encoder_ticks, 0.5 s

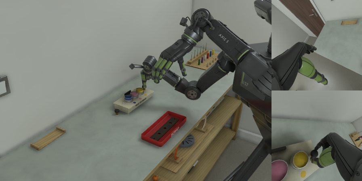R joints 25 24 33 88 -29 -101 53, 377 -625 75, -1 -1 -100, -22 -98 1, 15, tips 17 25 124, 15 64 126, 6 45 62, -10 43 56, -22 42 51. L joints 114 18 -75 81 76 -99 60, 534 44 451, 0 0 -100, -100 0 0, 96, tips 15 12 123, 21 -106 124, 4 -106 125, -13 -107 122, -28 -104 102. Torso joints 450. Base. Camera 965 909 885, -29 -84 -46, -95 33 0
2329,2322,2421,3047,1716,895,2648,15,17,25,124,15,64,126,6,45,62,-10,43,56,-22,42,51,3345,2258,1199,2967,2911,925,2726,96,15,12,123,21,-106,124,4,-106,125,-13,-107,122,-28,-104,102,450,0,0,2048

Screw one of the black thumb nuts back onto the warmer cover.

2137,2404,2531,3148,2231,1074,2095,17,15,24,124,15,68,125,6,44,69,-10,42,61,-22,41,55,3344,2257,1198,2964,2910,926,2724,96,15,12,123,21,-106,124,4,-106,125,-13,-107,122,-28,-104,102,449,0,0,2048
